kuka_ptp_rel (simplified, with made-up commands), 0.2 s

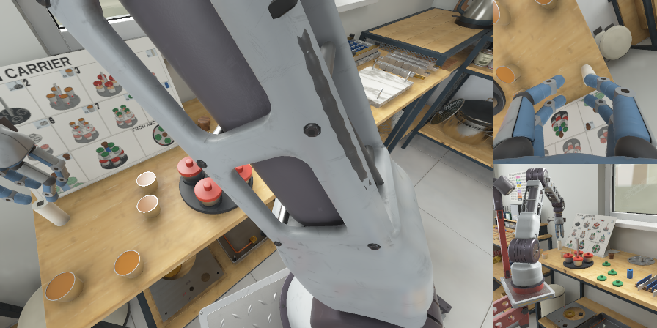R joints -48 28 93 0 59 -25, 685 430 119, 0 -1 -100, 28 96 0, 29, tips 19 -23 147, 18 23 147, -18 23 146, -18 -23 146. Torso joints 352. Base. Camera 304 159 462, 62 -26 -74, -39 -92 0

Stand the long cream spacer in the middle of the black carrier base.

PTP_REL {A1 -0.82, A2 3.03, A3 -3.09, A4 0.00, A5 0.06, A6 0.82}
GRIP(29.8)
